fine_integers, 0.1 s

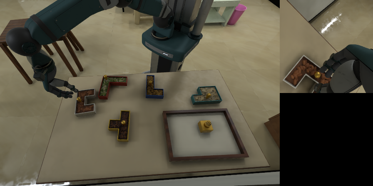R 683 -25 885, -43 42 -80, 57 -56 -60, 24, tips 15 27 124, 24 67 125, 6 66 125. Base. Camera 737 400 1346, -42 -36 -83, -64 77 -1
68320,-2484,88524,-23299,-9812,3260,2442,1517,2718,12439,2374,6693,12539,607,6626,12547,0,0,0

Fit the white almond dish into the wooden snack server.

68247,-2560,87364,-23294,-9808,3271,2440,1520,2624,12458,2367,6627,12551,605,6645,12554,1,0,-1
